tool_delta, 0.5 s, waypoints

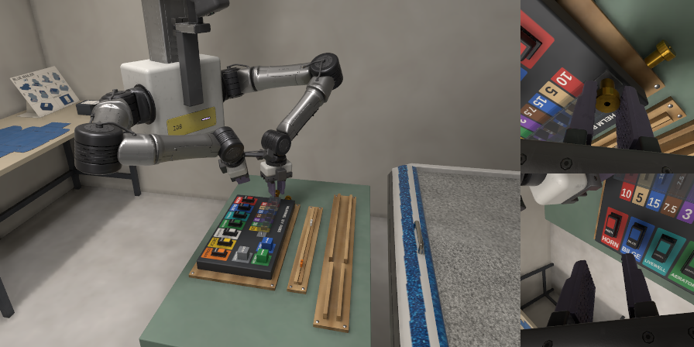R -69 530 1079, 18 81 56, 19 53 -82, 30. L 40 634 1165, 0 100 0, 93 0 38, 22. Base. Camera 705, -1 44 90, 100 2 0

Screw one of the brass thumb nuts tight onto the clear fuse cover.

R500500499500500500500 L500500500500500593494 B500500500
